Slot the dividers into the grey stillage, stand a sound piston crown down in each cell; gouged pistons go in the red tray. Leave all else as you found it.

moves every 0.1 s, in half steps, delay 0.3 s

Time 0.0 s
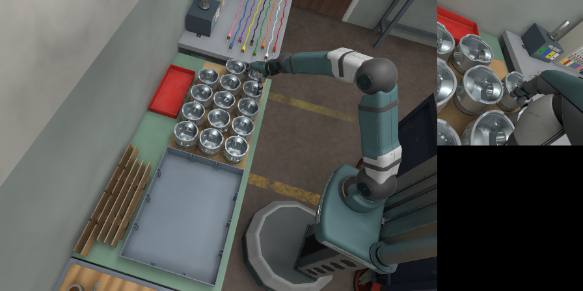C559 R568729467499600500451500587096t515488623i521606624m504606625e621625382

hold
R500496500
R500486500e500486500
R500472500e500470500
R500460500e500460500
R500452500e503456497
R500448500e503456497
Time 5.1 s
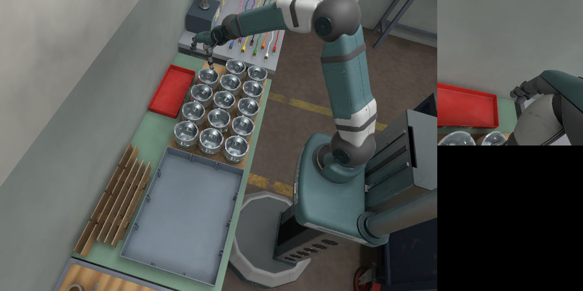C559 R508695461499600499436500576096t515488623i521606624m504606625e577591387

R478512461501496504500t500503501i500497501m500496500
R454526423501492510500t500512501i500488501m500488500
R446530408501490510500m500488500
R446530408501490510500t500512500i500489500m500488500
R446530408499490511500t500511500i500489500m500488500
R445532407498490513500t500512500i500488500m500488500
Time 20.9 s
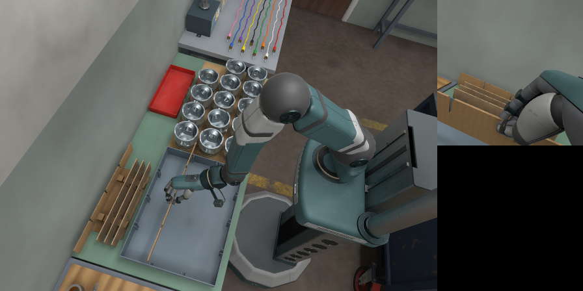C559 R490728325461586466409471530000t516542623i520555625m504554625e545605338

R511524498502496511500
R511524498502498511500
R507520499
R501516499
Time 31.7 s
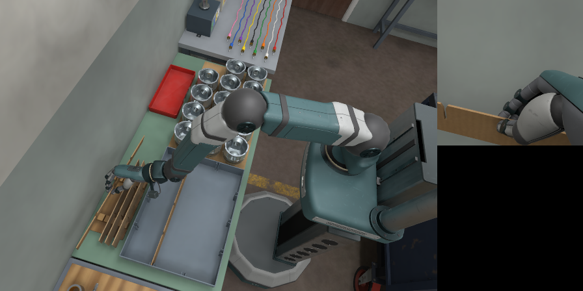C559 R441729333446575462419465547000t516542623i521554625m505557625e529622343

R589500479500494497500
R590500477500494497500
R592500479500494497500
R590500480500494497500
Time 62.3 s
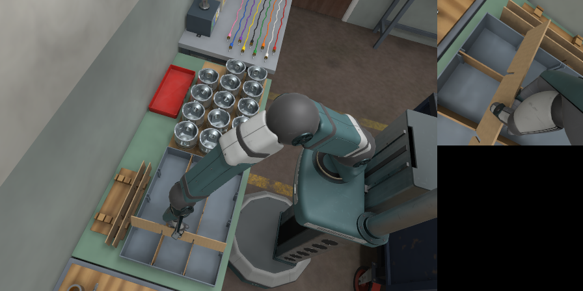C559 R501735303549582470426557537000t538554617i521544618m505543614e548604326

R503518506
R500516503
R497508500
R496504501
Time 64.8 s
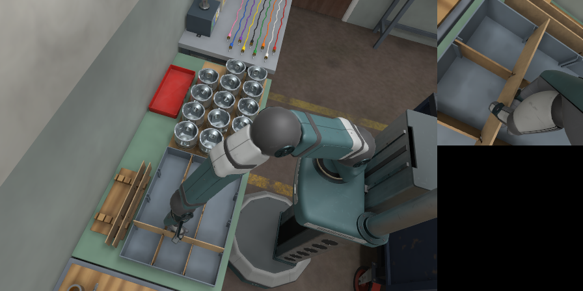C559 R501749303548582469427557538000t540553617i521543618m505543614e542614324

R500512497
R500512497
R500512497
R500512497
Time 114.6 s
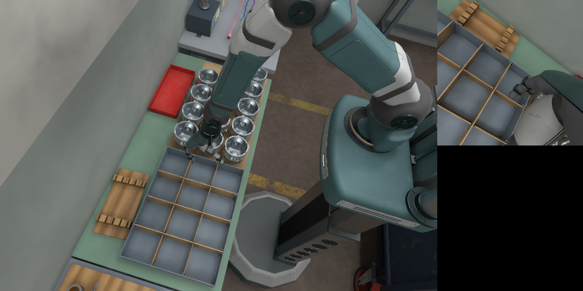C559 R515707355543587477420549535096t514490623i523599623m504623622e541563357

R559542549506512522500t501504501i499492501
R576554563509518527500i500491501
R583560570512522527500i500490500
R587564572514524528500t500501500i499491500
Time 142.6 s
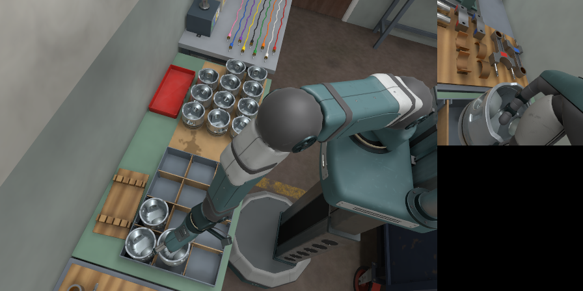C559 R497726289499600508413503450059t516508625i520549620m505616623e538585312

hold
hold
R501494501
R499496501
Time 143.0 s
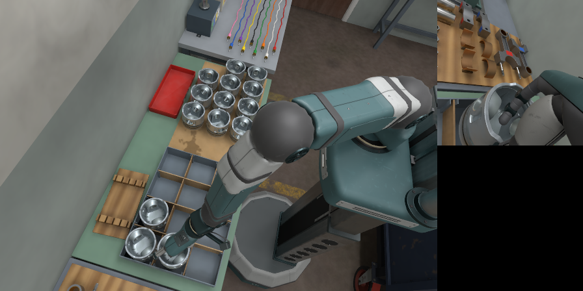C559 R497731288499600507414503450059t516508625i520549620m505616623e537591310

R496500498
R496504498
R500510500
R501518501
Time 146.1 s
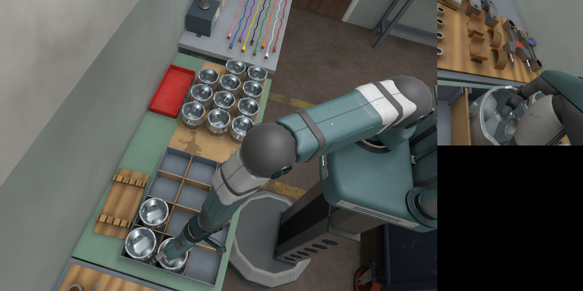C559 R496744288499600507413502450081t515499624i521564625m504626621e535605309

R559492612500520500500
R564500623501524499500
R565500630501528499500
R565500630501532499500
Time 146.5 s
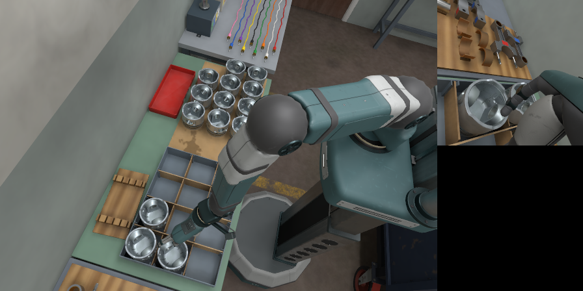C559 R504732303499600507409502458081t515499624i521564625m504626621e533591318

R565500630500534500500
R566502632501538499500
R566502635501542499500
R565502633501544499500
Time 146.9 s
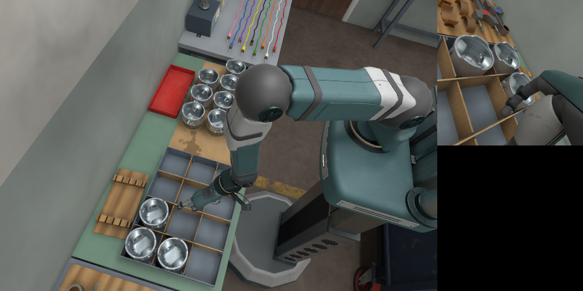C559 R516732327501600507403502476081t515499624i521564625m504626621e530591332

R568502633501548499500
R568502633503550500500
R566500635503552500500
R569502635501554499500
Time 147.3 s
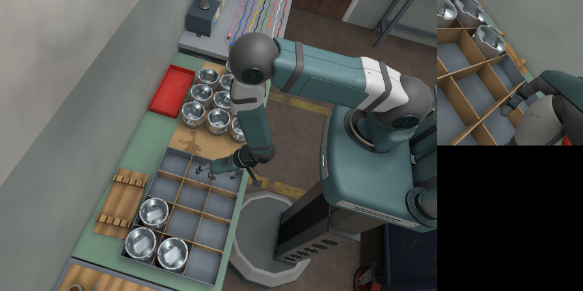C559 R531732354503600506400503506081t515499624i521564625m504626621e529595357

R569502635501554499500
R569504635501552499500
R565508625501546499500
R560514610501538499500
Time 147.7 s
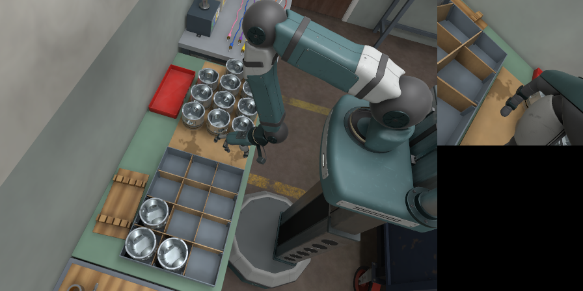C559 R545732382505600504410503544081t515499624i521564625m504626621e540597388

R543520580501526499500
R525524545501514499500
R510518520
hold
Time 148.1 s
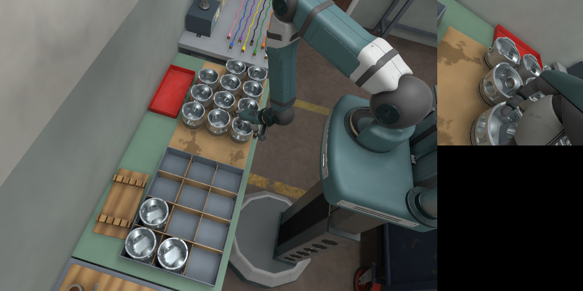C559 R558734408507600502430503572081t515499624i521564625m504626621e559597411

hold
hold
R494522505
R488542508
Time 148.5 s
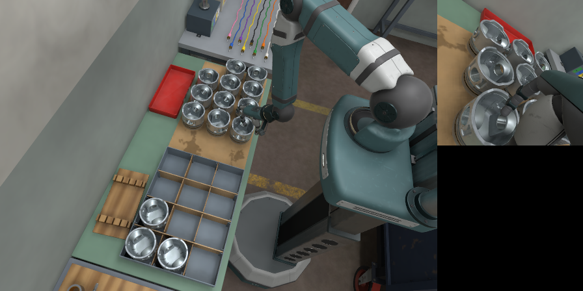C559 R561737414507600502435503576081t515499624i521564625m504626621e564599415

R491550505
R496548501
R499530499501500501500
R500510500
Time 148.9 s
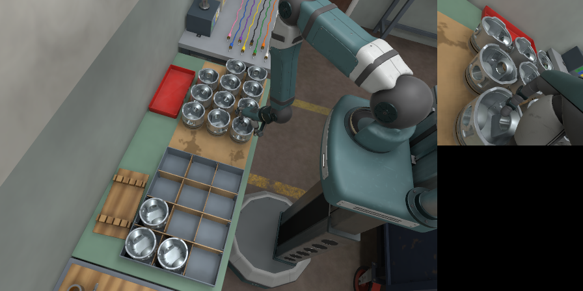C559 R560742415507600502435503576081t515499624i521564625m504626621e563604415

hold
hold
hold
hold
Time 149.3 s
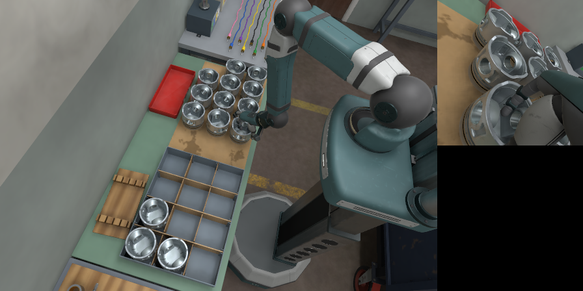C559 R559749415507600503435502576081t515499624i521564625m504626621e563611415

R499500499
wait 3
R500498500t500513500i500505500m500469504
hold
Rt500513500m500487502
Rt500508501i500496500m500495501
Rt500520500i499489498m500492502
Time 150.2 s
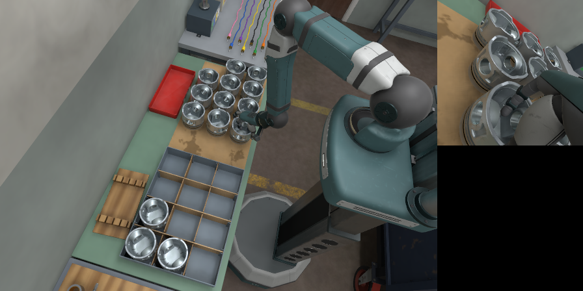C559 R559749415506600503435502576076t515501624i521565625m504619623e563611414

Rt501529498i499483495m500486502
Rt501531497i499485495m501484503
Rm501482503
Ri500497499m501480503
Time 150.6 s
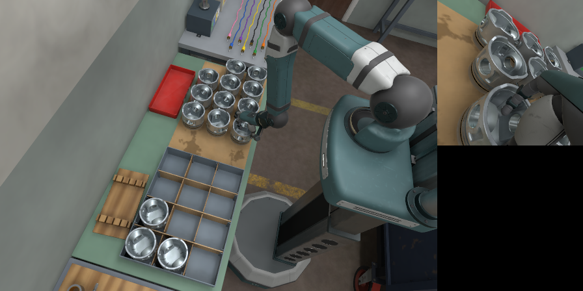C559 R559749415507600503435502576070t516504624i521564625m504613624e563610414

Rt500527497
R497498503
R497486503
R499466501
R499432501
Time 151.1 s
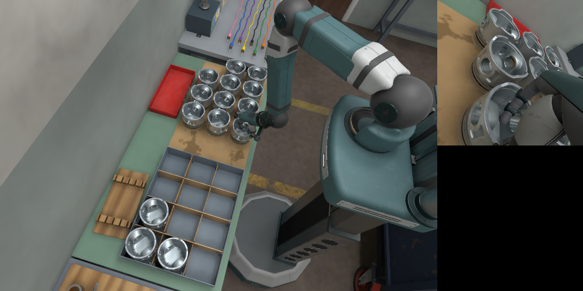C559 R560749414507600502435503576060t516507625i520549620m503615623e563610414

R500398497500498500500
R497396481500494500500t499525496m502477503
R490414463501490501500
R480436431501480501500
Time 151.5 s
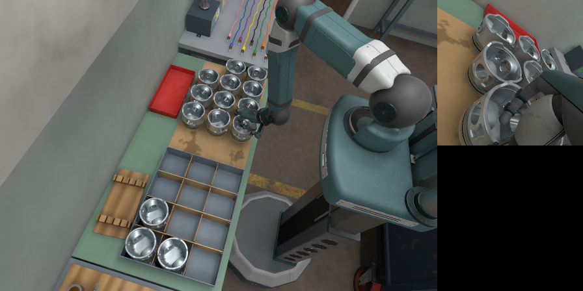C559 R559742415507600502435503576059t516508625i520550620m503616623e563603414

R471454400500468500500
R466472377500460500500
R463486368500454500500
R463496368500452500500t498524497
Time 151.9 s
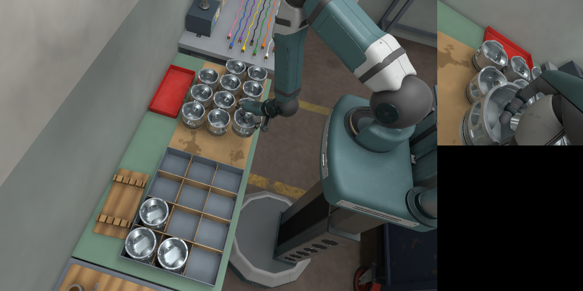C559 R557723406506600503428503570059t516509625i520550620m504616623e559586408

R463498371500450503500
R466500374500450503500
R466498374499450501500
R465498375499450501500
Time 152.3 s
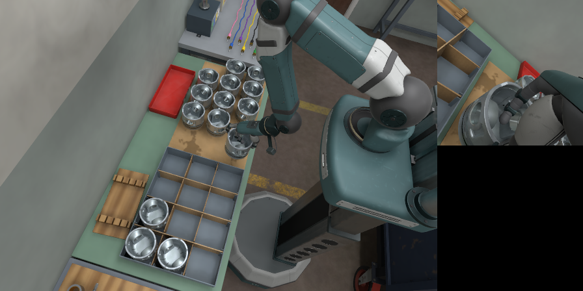C559 R550720379506600505409503542059t516509625i520550620m504616623e541587387

R465498372499448501500
R463496368499448501500
R462496364499450501500
R464496360499454501500
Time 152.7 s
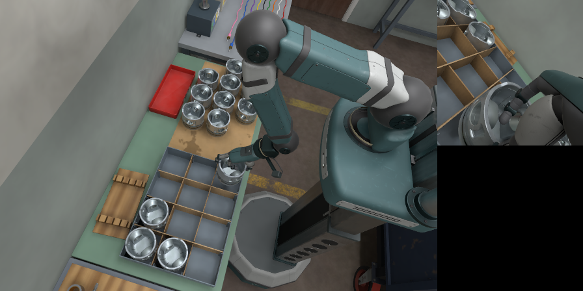C559 R542721353503600507400503505059t516509625i520550620m504616623e531588357

R463496358499456501500
R463496358499460501500
R461496360499466501500
R464500365499470501500
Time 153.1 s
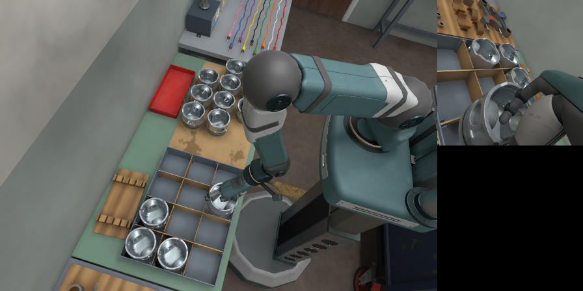C559 R534721324501600508405503468059t516508625i520550620m504616623e533584327

R467506378499474501500
R479516411497484503500
R487526447497492503500
R494530476499496501500
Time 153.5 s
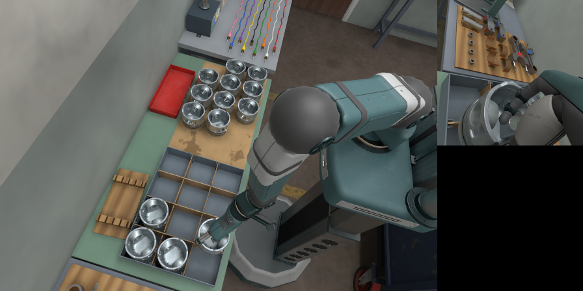C559 R526722295499600508417504444059t516508625i520550620m505616623e542580306

R496526493
R500514500
hold
hold
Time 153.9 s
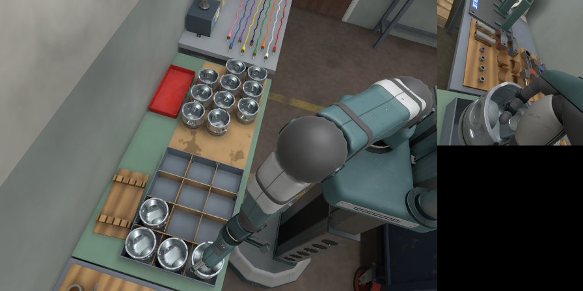C559 R523728281498600507423503437059t516508625i520550620m505616623e544586299

Rt498525497m501475504
hold
hold
hold
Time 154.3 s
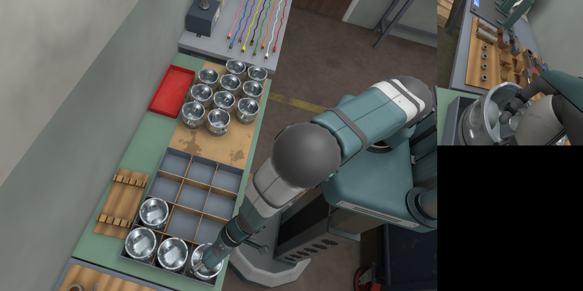C559 R523731281498600507423503437059t516508625i520550620m505616623e544589299

hold
hold
R496496501
R493502498
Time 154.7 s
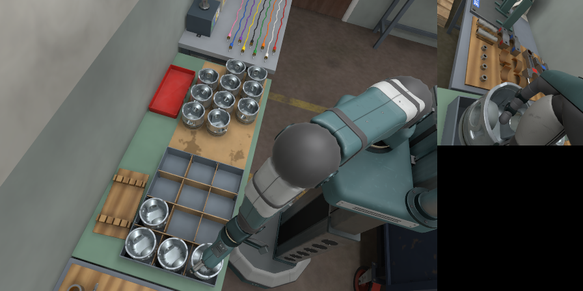C559 R523731281498600507423503437060t515508625i520550620m505616623e544589299

R496506498
R499508499
R499518501
R500530503499502501500
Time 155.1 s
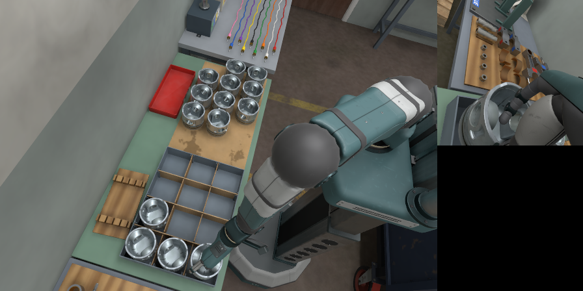C559 R522732281498600507422503437060t515508625i520550620m505616623e543590299

R500544503497504500500
R499552501497504500500
R500544503497504500500
R500528503
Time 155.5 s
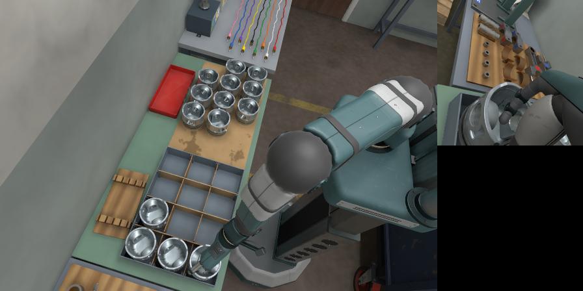C559 R522737281498600507422503437060t515508625i520550620m505616623e543595298

R500510503
hold
hold
Rt500525496
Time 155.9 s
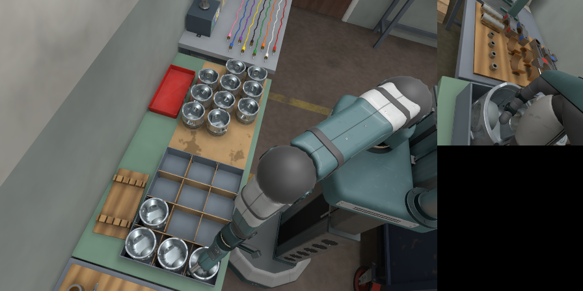C559 R522748281499600505421503439060t515508625i520550620m505616623e542606298

R500494500t501496500i501506503m500503500
Rt502485500i501513505m500512496
Rt504484499i501513505m500514494
R501504501t502484497i500509502m500512494
Rt499499499m500501499
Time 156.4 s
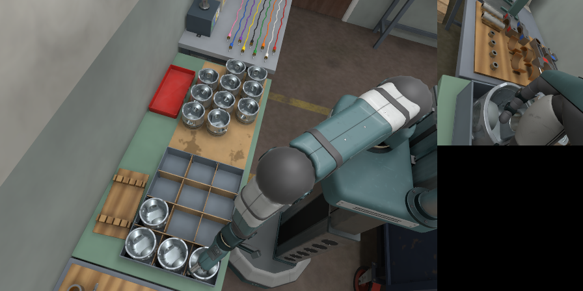C559 R522748281499600505420502439064t515506625i521553622m505617623e542606298

Rt498505500m500496502
Rt498508501m500495503
hold
hold
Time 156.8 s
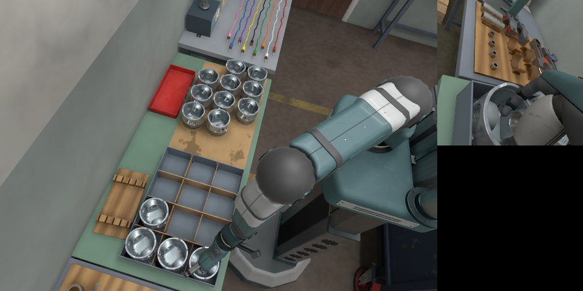C559 R522748281499600505421502439089t517492623i521564625m505629618e542607298

hold
R500482500
R500460503
R499438511500502500500
R498426524500506500500
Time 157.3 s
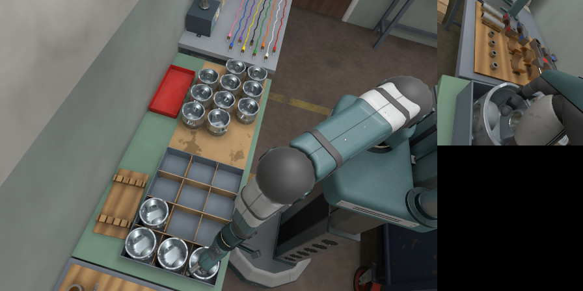C559 R522748281499600505421502439081t516498624i521565625m505625621e542607298

R493444558501514499500
R492472592501522499500
R489490618500530500500
R484498634500534500500
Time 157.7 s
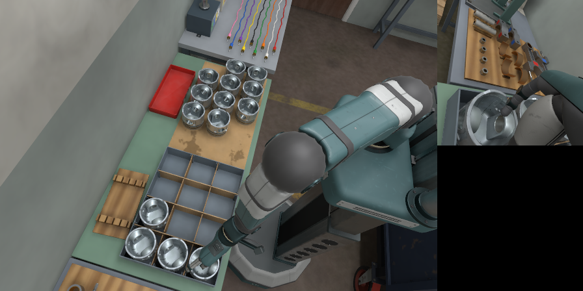C559 R521736284498600505419502441081t516498624i521565625m505625621e541594300

R484500639500536500500
R484500642501538501500
R485500644503540500500
R484502645501540499500
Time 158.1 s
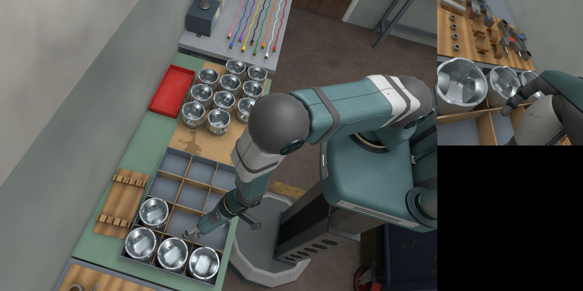C559 R519732307500600505409502459081t515498624i521565625m505625621e534591316

R486502645501540499500
R486500645503540500500
R485500647503538500500
R485500647503536500500
